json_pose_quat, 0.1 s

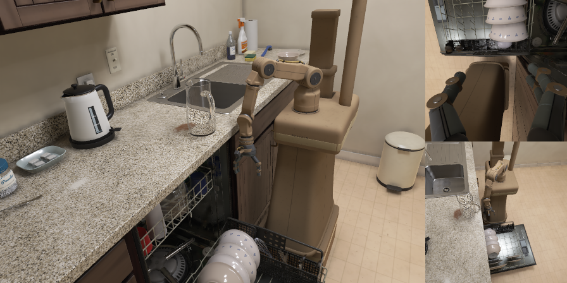R 356 -146 549, 21 12 -97, 2 -99 -12, 86, tips 0 -51 122, 10 50 123, -10 50 123. Camera 1320 324 1288, -73 -48 -48, -51 85 -7
{"arm": {"position": [0.356, -0.146, 0.549], "rotation": [0.059, -0.993, -0.002, -0.103], "gripper": 0.086, "thumb": [0.000, -0.051, 0.122], "index": [0.010, 0.050, 0.123], "middle": [-0.010, 0.050, 0.123]}}

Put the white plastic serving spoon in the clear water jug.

{"arm": {"position": [0.356, -0.146, 0.547]}}
